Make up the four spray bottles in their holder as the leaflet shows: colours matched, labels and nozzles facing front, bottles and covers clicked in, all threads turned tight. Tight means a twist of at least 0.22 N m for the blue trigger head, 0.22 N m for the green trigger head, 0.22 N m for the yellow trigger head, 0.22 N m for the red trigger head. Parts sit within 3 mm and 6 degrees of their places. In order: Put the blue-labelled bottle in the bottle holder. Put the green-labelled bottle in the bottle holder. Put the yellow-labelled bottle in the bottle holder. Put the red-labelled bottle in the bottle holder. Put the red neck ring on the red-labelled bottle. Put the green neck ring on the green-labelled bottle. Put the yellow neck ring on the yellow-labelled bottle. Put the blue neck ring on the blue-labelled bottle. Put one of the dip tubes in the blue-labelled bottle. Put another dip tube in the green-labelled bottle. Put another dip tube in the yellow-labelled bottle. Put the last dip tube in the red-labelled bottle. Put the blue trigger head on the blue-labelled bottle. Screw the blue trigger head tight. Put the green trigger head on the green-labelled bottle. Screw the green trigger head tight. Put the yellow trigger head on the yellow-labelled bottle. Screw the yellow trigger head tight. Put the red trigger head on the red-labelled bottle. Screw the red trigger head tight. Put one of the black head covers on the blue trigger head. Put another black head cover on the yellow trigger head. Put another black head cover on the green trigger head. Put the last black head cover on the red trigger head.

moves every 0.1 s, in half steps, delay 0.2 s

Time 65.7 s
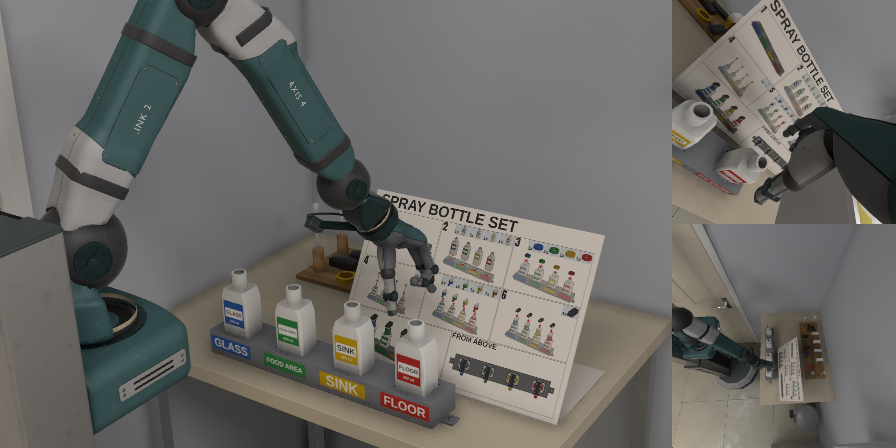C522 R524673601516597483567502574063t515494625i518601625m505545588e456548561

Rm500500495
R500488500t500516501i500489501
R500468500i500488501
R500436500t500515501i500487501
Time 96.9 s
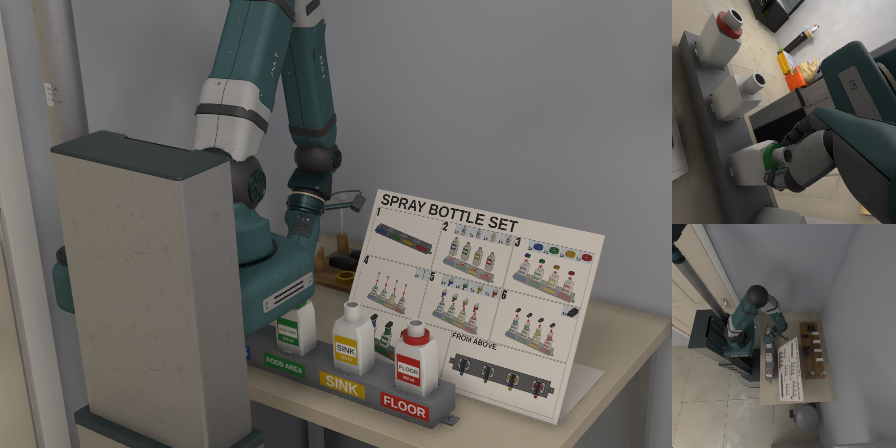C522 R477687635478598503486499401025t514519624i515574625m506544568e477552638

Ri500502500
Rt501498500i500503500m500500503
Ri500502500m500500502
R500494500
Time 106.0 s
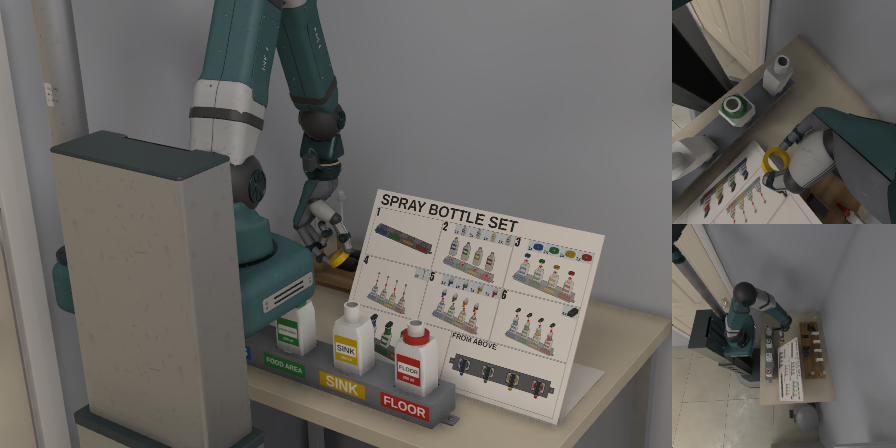C522 R494678654548579461428561533025t515516624i515567625m507545563e472544626

R513484427480464533500
R511490433483470536500
R512496440488476536500
R511500447493482534500
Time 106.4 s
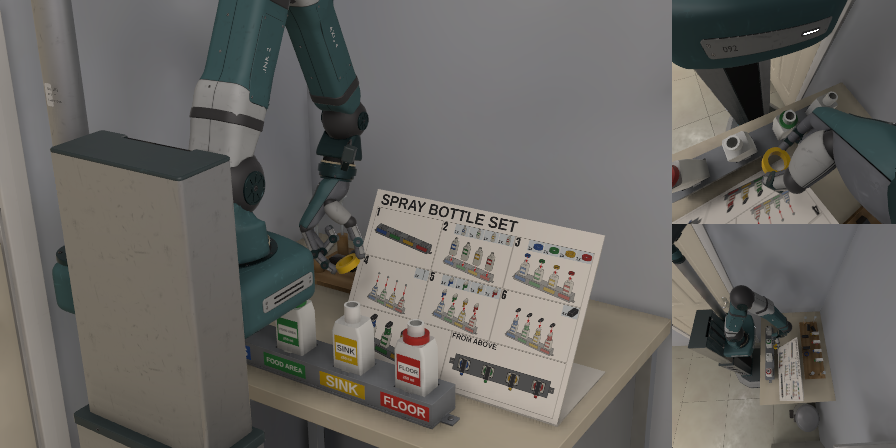C522 R498674637542583464410544497025t515516624i515567625m507545563e476543622

R508502453495486531500
R507506460497488530500
R506508467498492526500
R505510474499494521500t499508499i502493499
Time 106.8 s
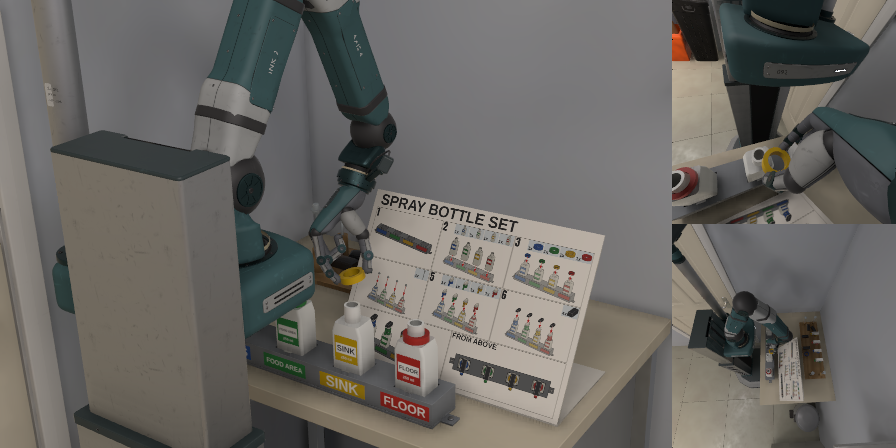C522 R500674625526590465404520482025t515516624i515567625m507545563e483545621

R505510483502494518500t499505499i501495499m500500501
R502508489502494516500m500500503
R500508494500496508500m500499504
R500508497500498503500
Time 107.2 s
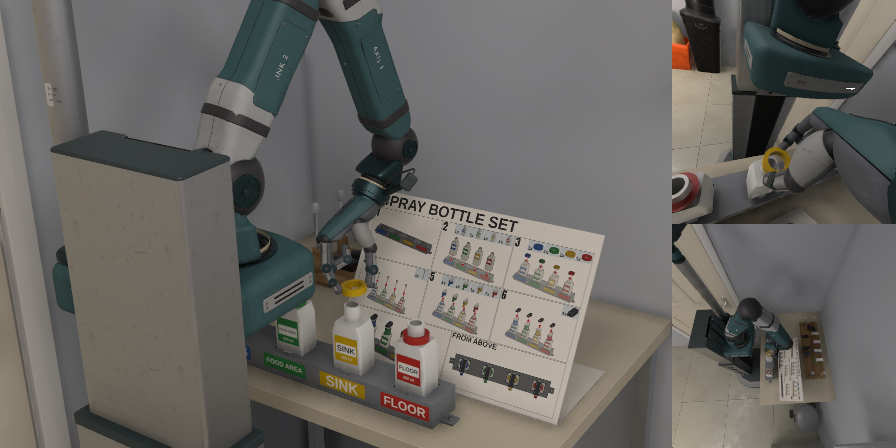C522 R501676619512594467403504476025t514516624i515568626m507545563e490548621

hold
hold
hold
hold
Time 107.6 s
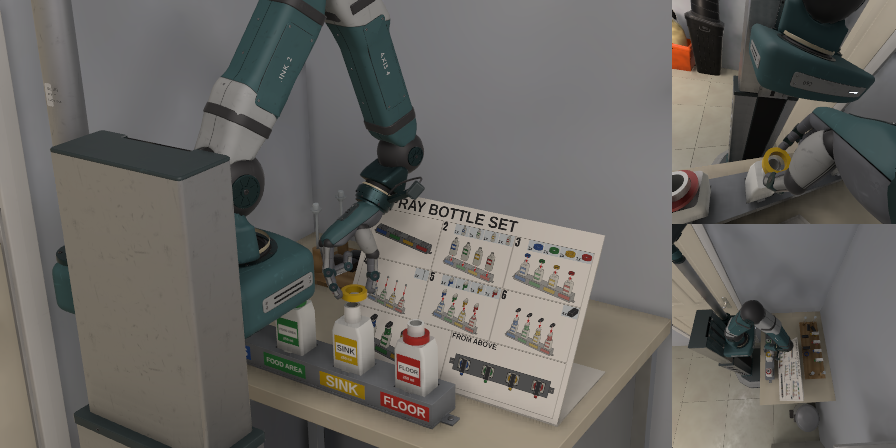C522 R501677619509594468403500474025t514516624i515568626m507544567e493549622

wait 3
R497506497499502499500
R494512495
R496514496499502499500
R499514499
R500514500
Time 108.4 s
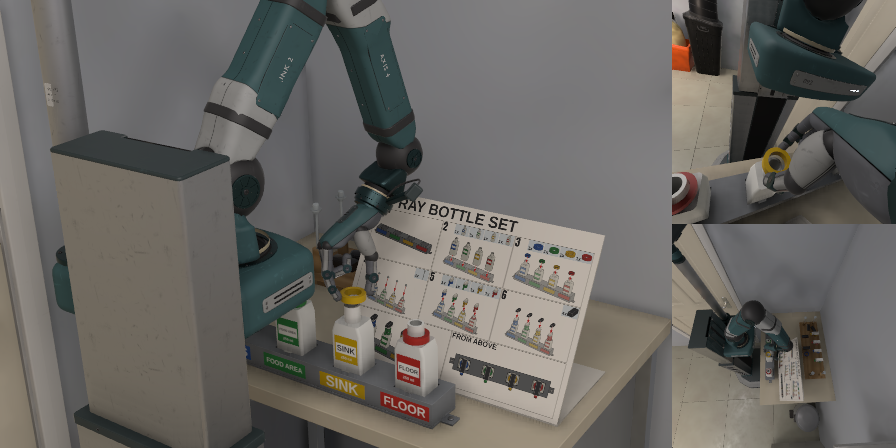C522 R500678618509594467403500475025t514516624i515568626m507544567e493550622

R500516500t501505500m500500502
R500520500
R500524500
R500524500
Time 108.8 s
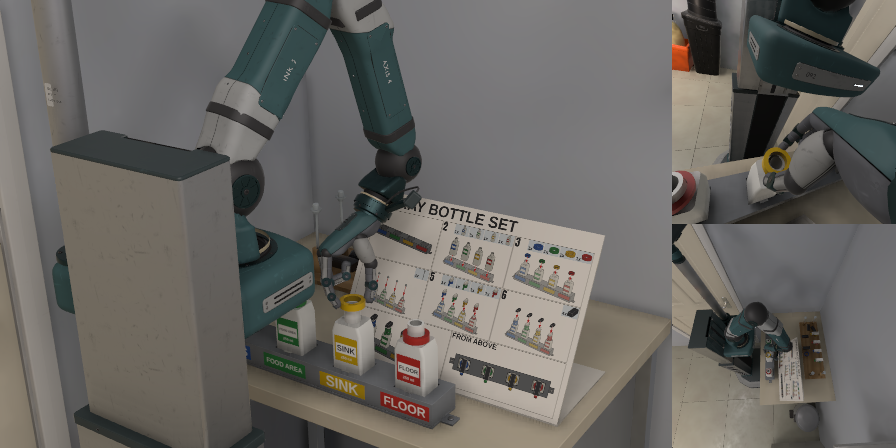C522 R500682618509594466403501476025t514516624i515568626m507544567e495552624

R500520500
R500512500
R500508500
hold
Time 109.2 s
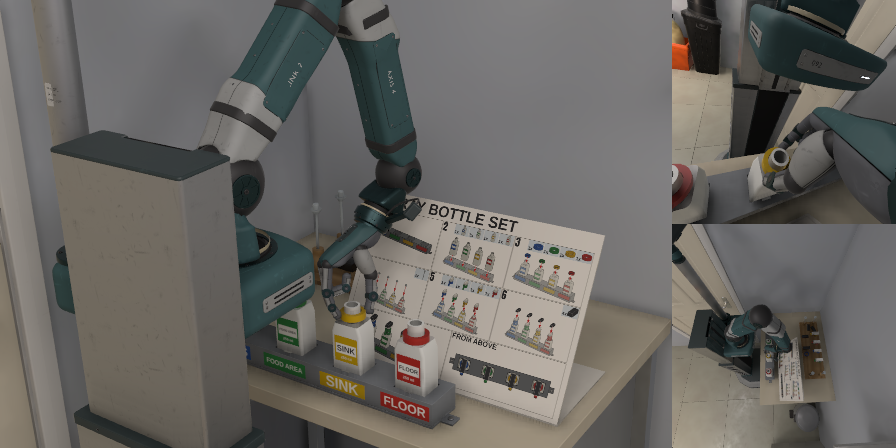C522 R500686618509594466403501476025t514515624i515567626m507544568e499555627

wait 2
Rt500503500i500498500
Rt500501500i501500500
Rt500498500i500502500
Rt500496500i500504500
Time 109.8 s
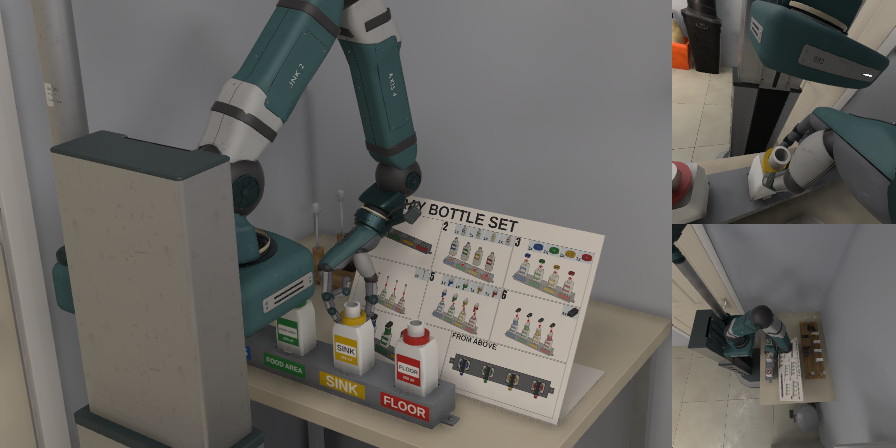C522 R500687618509594466403501476026t514515624i515568626m507544568e499556627

R500500500t500493500i499512500m500500501
Rt501495500i500514500m500500502
Rt501501500m500500504
Rt500505500i500503500m500500504
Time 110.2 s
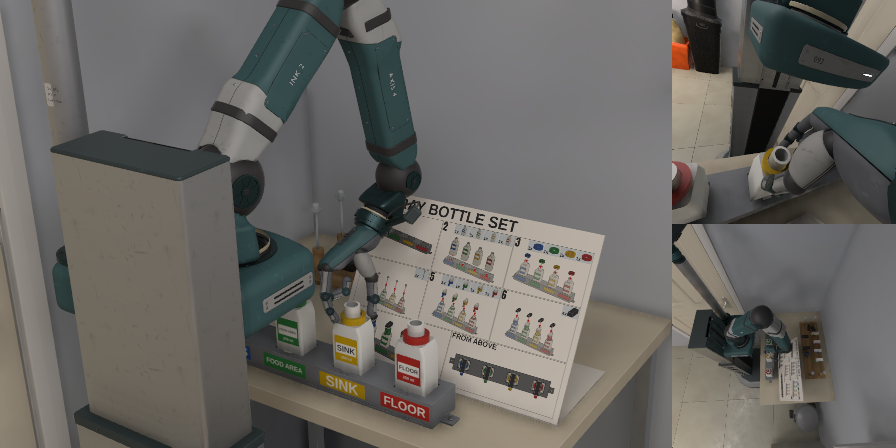C522 R500687618509594466403501476034t514510625i515575626m507544569e499556627

Rt500503500i500501500m500500504
R500498500i500499500
R500484500
R500464500
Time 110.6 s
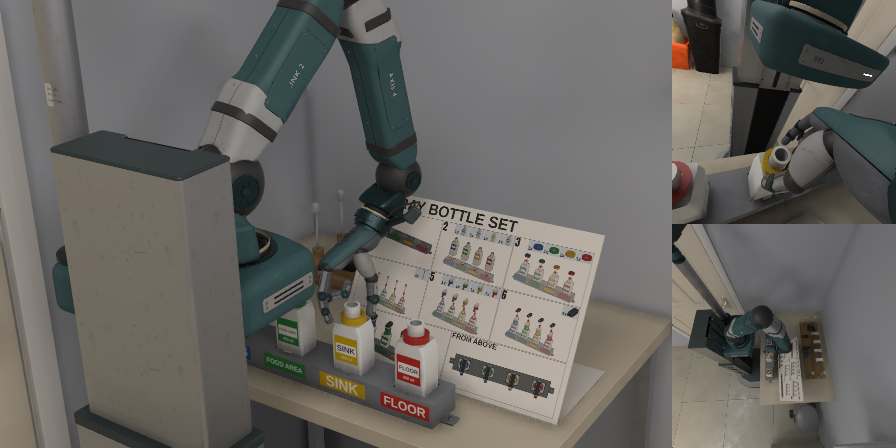C522 R500687618509594466403501476035t515513625i515582626m507543574e499556627

R502448504496506496500
R505438513487516488500
R514430529479526478500
R524422550471536470500
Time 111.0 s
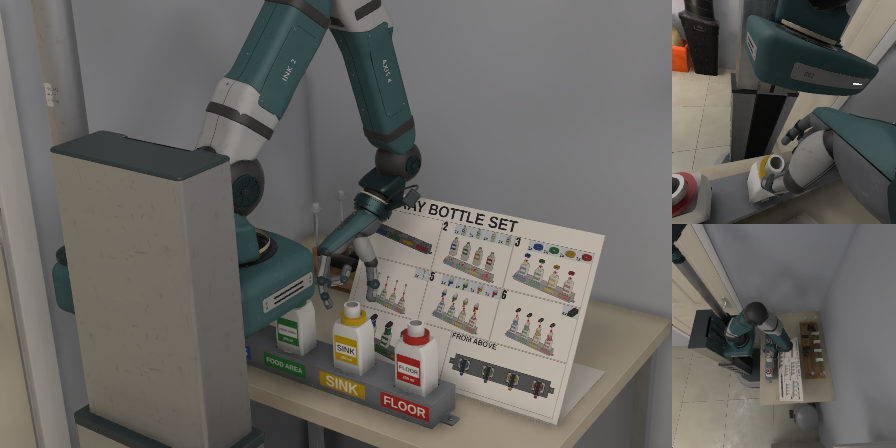C522 R500679618510593464402503479035t515512625i515581626m507543574e495551624

R532420565468544464500
R538424574469548463500
R541430576469552463500
R544436576468556461500
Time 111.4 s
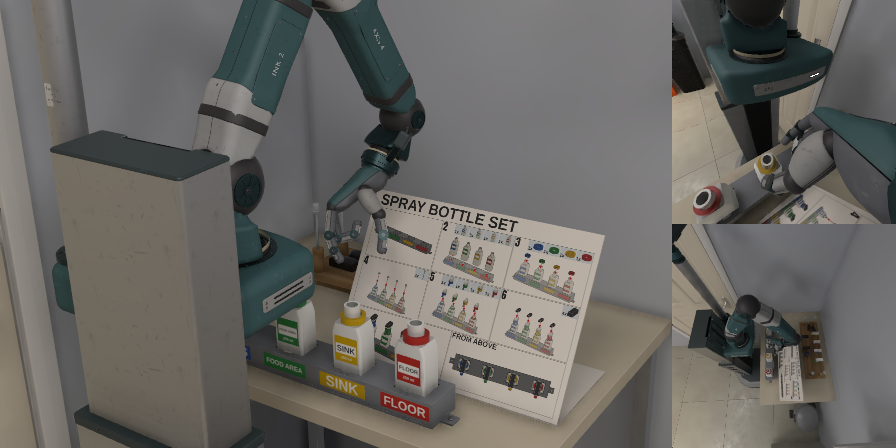C522 R506662628517580442403523503035t515512625i515581626m507543574e486547622

R546444576469560460500
R546450576469564460500
R545458572469568460500
R546466568468570459500
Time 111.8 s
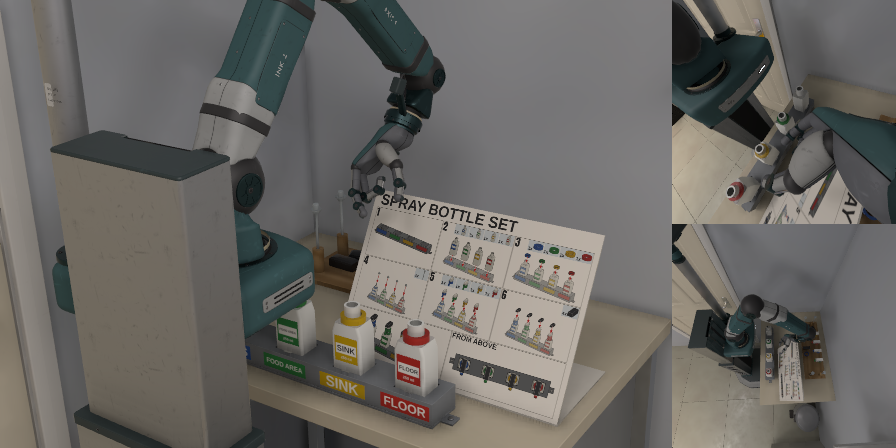C522 R515648643508560421421552532035t515512625i515581626m507543574e487548625

R545472564468572459500
R543480559466574460500
R540488554466576460500
R540494548466576460500
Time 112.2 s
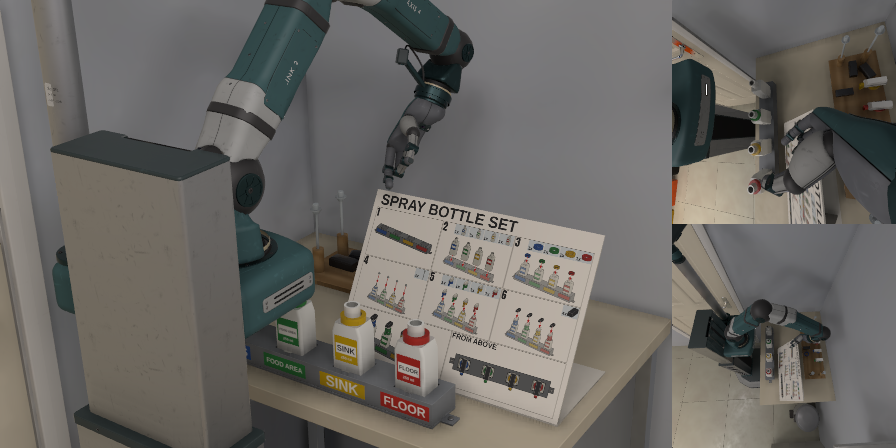C522 R523640657478542412461579547035t515512625i515581626m507543574e494555632

R537500543468576461500
R535506538466576463500
R531514534465578464500
R528520529463578463500
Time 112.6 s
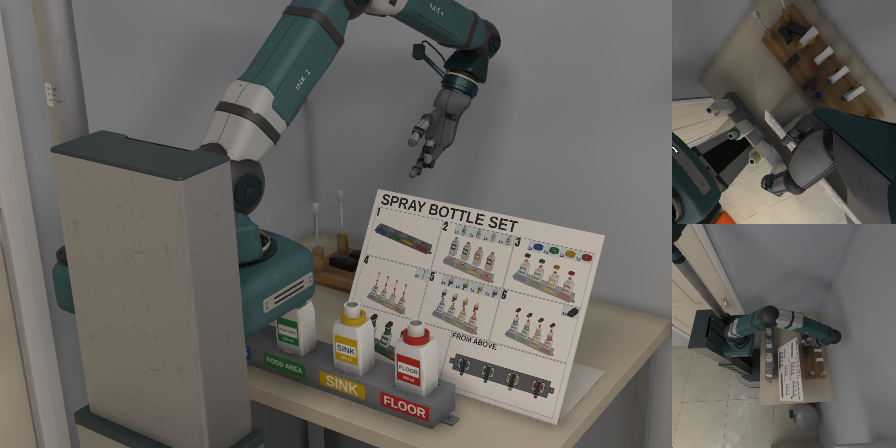C522 R530639667442532425509594533035t515512625i515581626m507543574e501562636

R523524525465576464500
R521528522465574464500
R519534521464574466500
R516540518464574466500
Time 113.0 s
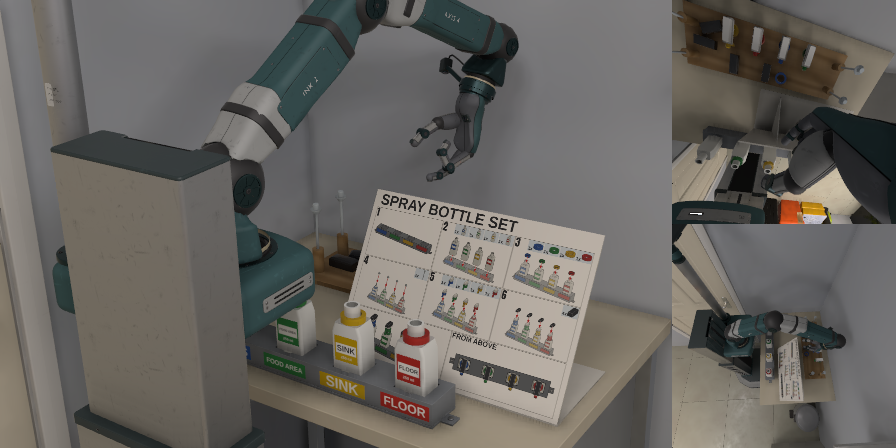C522 R535643674416534458541591492035t515512625i515581626m507543574e506568638

R513546515461574466500
R510550512461572466500
R507556512464570466500
R506560514462568464500
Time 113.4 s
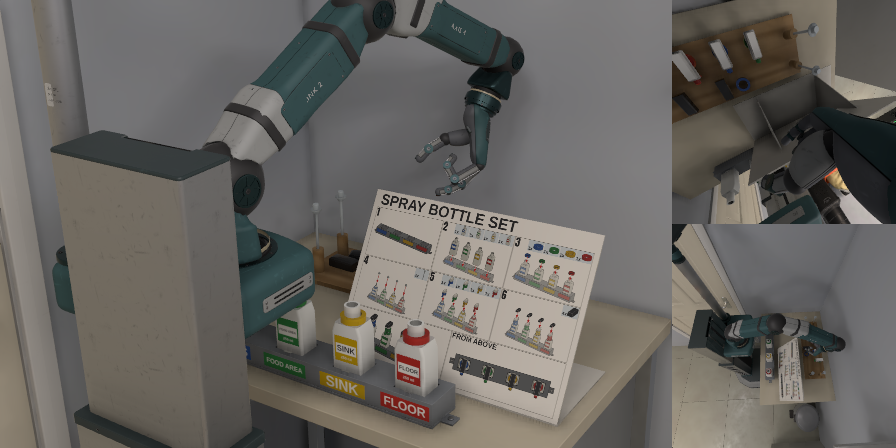C522 R538651678412546489545574450035t515512625i515581626m507543574e509571639

R503564514461566466500
R500570514461566466500
R499576516461564466500
R498580514462562467500
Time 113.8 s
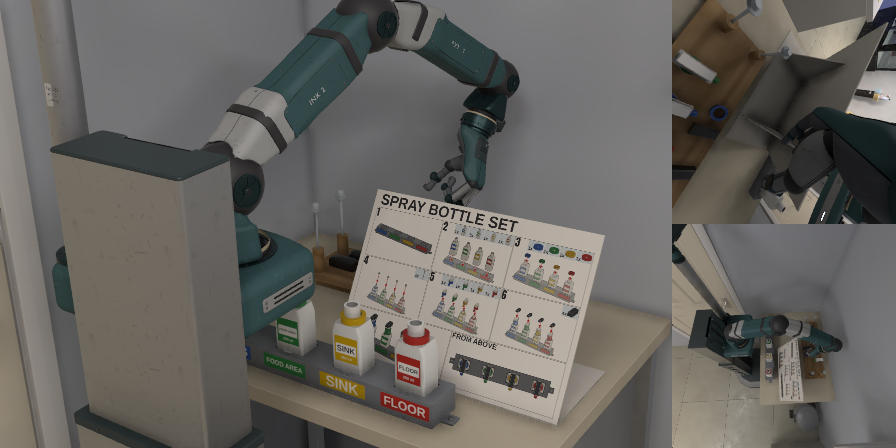C522 R541664682427567514525546415035t515512625i515581626m507543574e510576642

R498584514465558467500
R499584513466552469500
R498580511471546473500
R499574510477540475500
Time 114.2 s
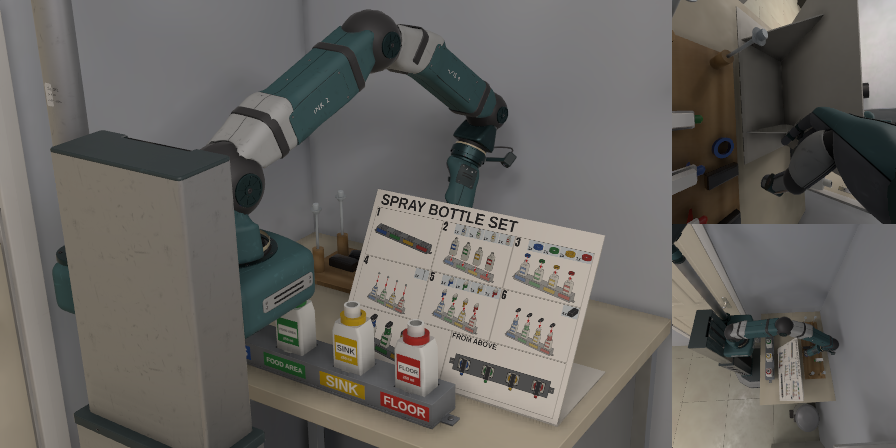C522 R542684685457588519486514402035t515512625i515581626m507543574e511585648

R497566509481532479500
R497558506485524484500
R499546504490518488500
R500534500
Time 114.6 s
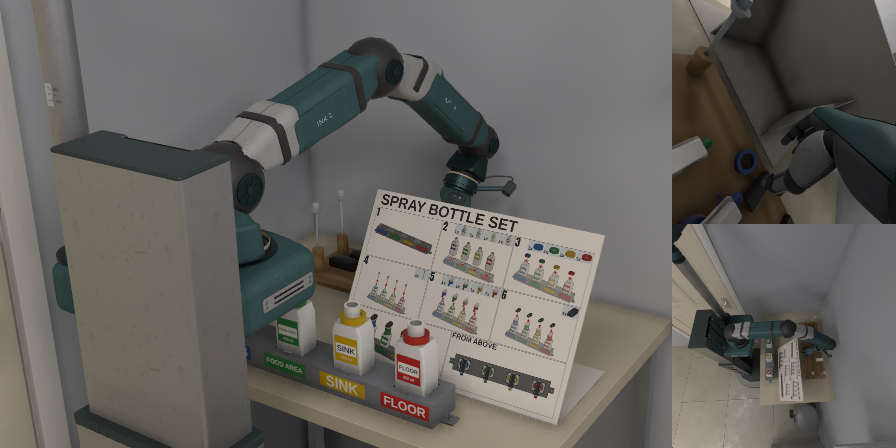C522 R542700687476596512462502408035t515512625i515581626m507543574e512597654

R500524500499502499500
R500514500
R500506500
hold
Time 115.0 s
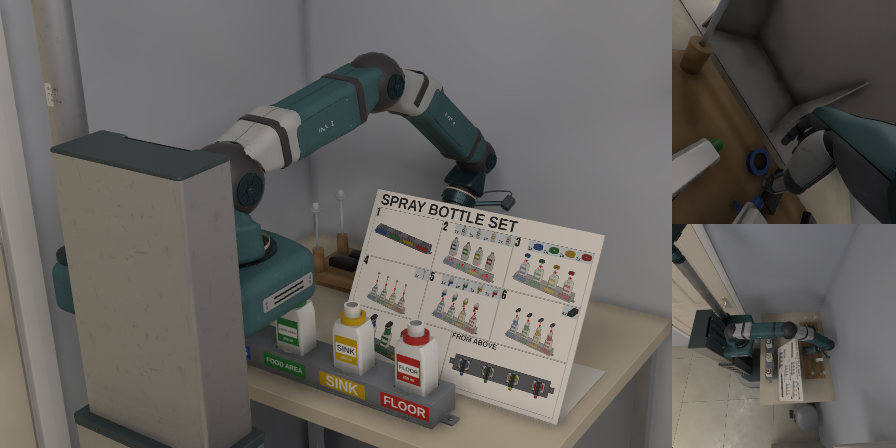C522 R542707687480598509456500410035t515512625i515581626m507543574e513603655

hold
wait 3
R500516500
R500530500
R500534500
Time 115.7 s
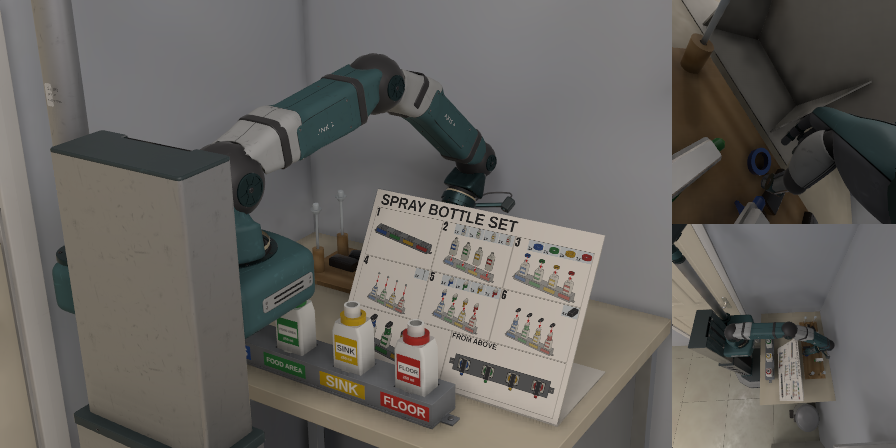C522 R542707687480598509456500410035t515512625i515581626m507543574e513604655

R500530500
R499526499
R499522499
R500516500
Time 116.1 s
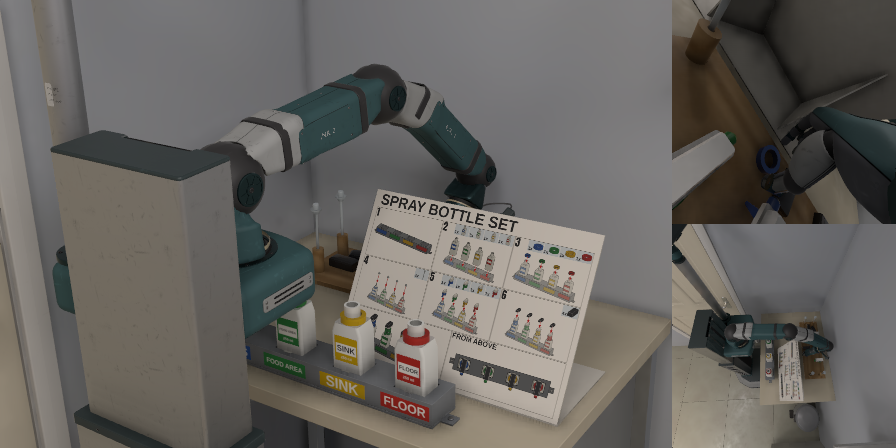C522 R542713687480598509456500410035t515512625i515581626m507543574e514609656

R500510500
hold
hold
Rt501504500i500495500
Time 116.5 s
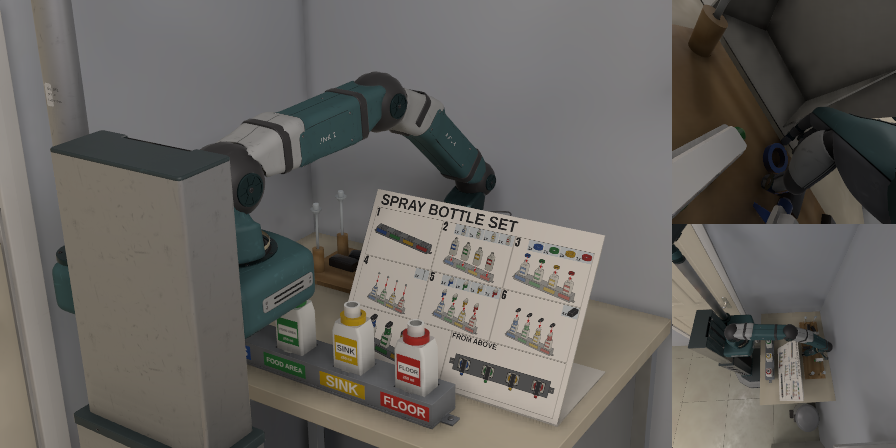C522 R542717687481598510456500410035t515512624i515581626m507543574e514612656

hold
Rt501504500i500495500
Rt501505500i500500499
hold
Rt501500500i500499500
Rt501504500i500494500m500500499
Rt501506499i501492500m500500497
R500504500
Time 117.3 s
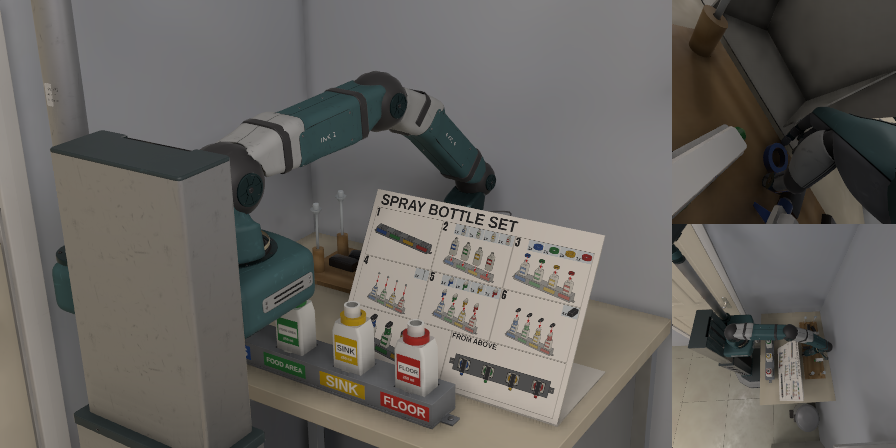C522 R542717687481598510456500410033t514514624i515581625m507543574e514611656

Rm500500497
Rm500500497
Rm500500497
Rm500500497
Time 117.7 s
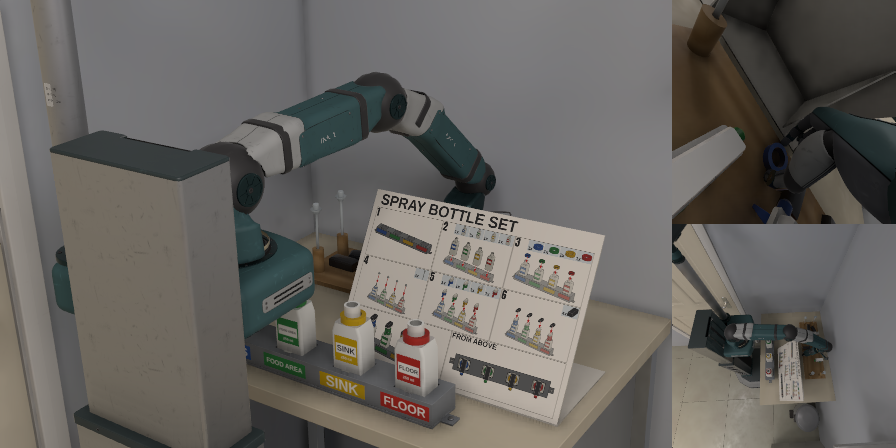C522 R542717687480598509456500410027t515519624i515579625m507544570e514612656

R500500500500500500500m500500497
hold
Rt500504500i500492499m500501498
Rt500506500i500493499m500501498
Rt500505500
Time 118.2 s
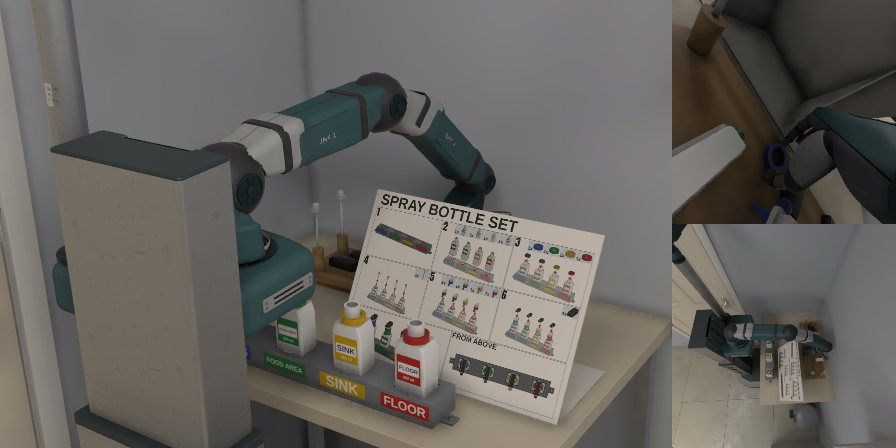C522 R542717687480598509456499410024t515520623i516575625m507544567e514612657

R501502501t500502500i500498500
Rt500499499i500502500m500499501
R500504500t500496500i500504500
Rt501494500i501506500
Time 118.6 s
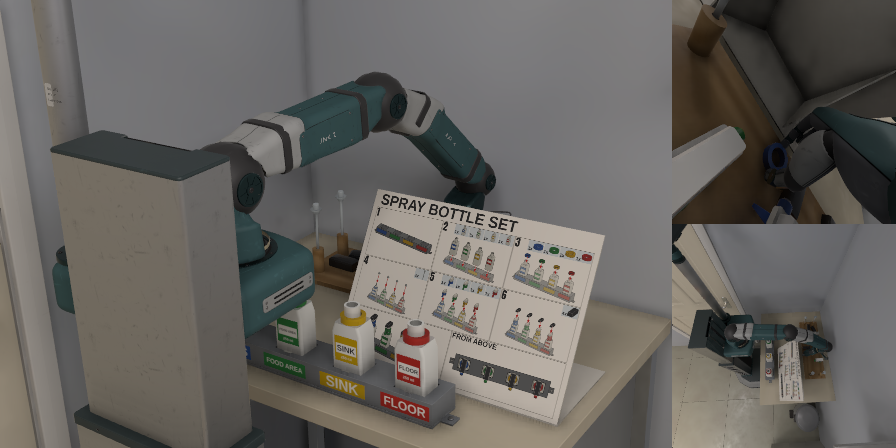C522 R542717687480598509456500410023t515521624i515573625m507545565e514612656

hold
hold
Rt500496500i500504500
Rt501497500i500504500
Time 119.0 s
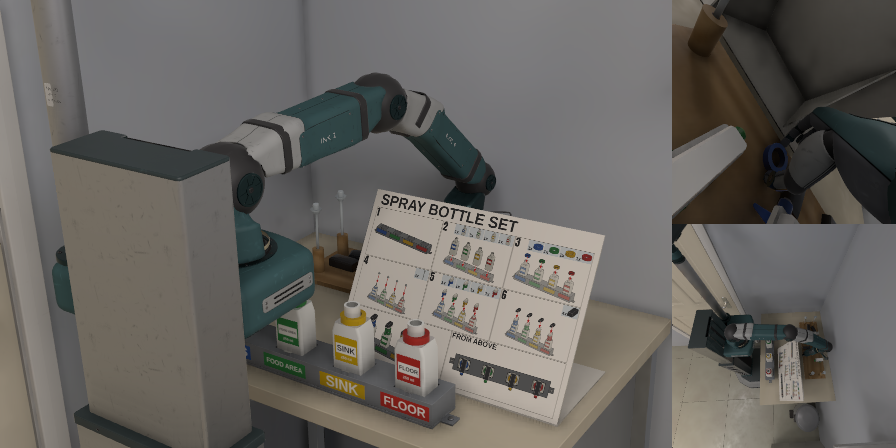C522 R542717687480598509456500410028t515517624i516576625m507544566e514612656

Rt501497500
Ri500504501
hold
R500502500
R500488500t500500501
R501466499t500501500
R498450496501500499500i500500499m500500503
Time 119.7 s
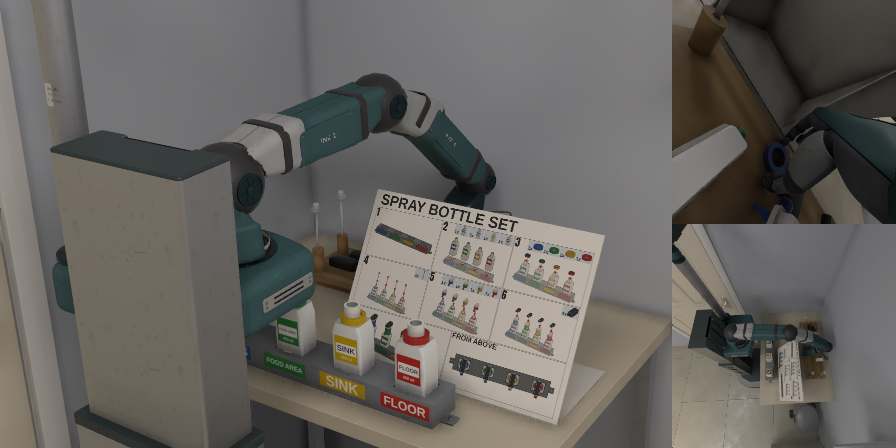C522 R542717687480598509456499410033t516513624i516580625m507544566e514612657

R494448489t499500500i500499500m500500505
R496460493t499499501m500500506
R504476504500500500500i499500500m500500505
R507496510t500499500
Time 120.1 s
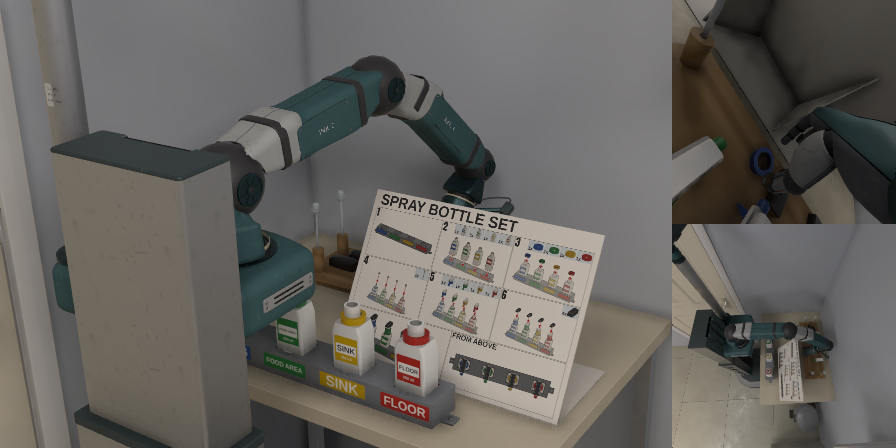C522 R541708686481598510456500410033t516514624i516581625m507543569e513603655

R503512506
R500514500m500500501
hold
hold
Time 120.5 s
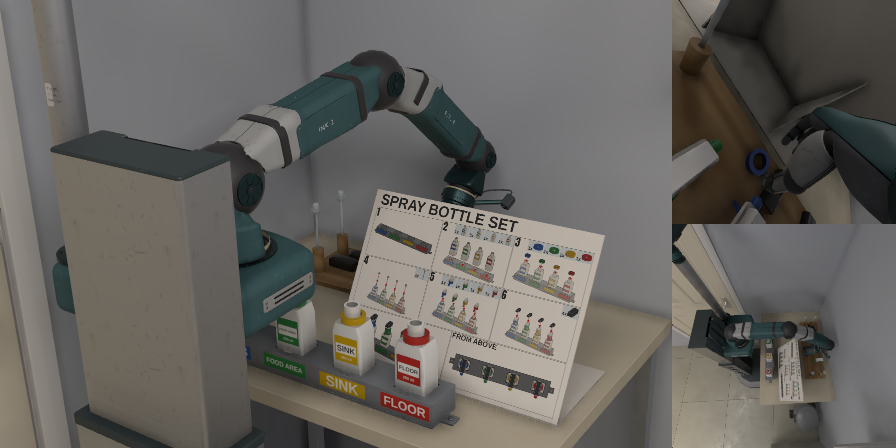C522 R542706687481598510456500410035t515513624i515581625m507543573e513603655

hold
hold
R500492500
R497488500
R499496501
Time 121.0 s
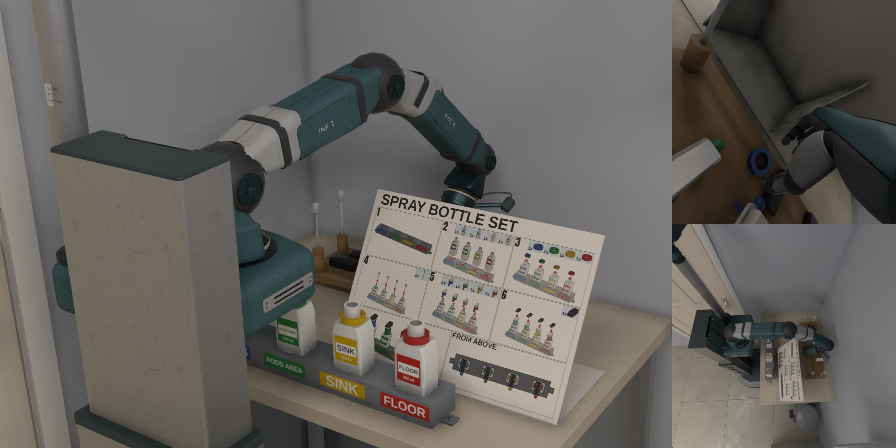C522 R542707687481598510456500410035t515513624i515581625m507543574e513603655

R501508501
R503510500499500501500
hold
hold
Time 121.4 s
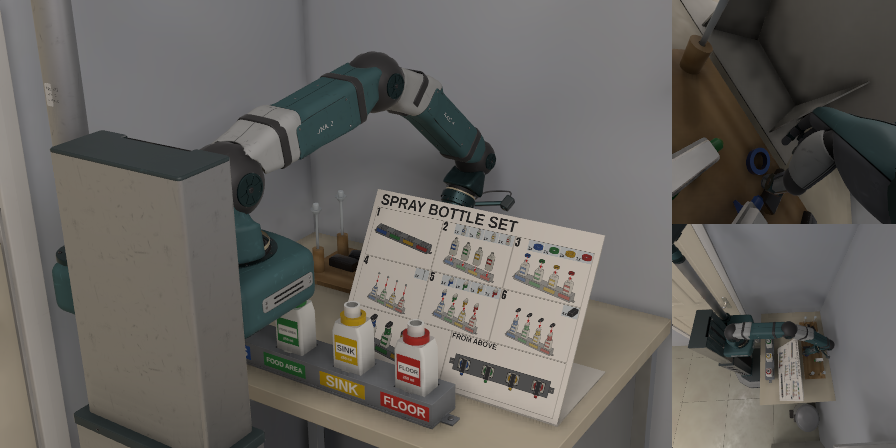C522 R542707687481598510456500410035t515513624i515581625m507543574e513603655

hold
hold
R500516500
R500530500
R500534500
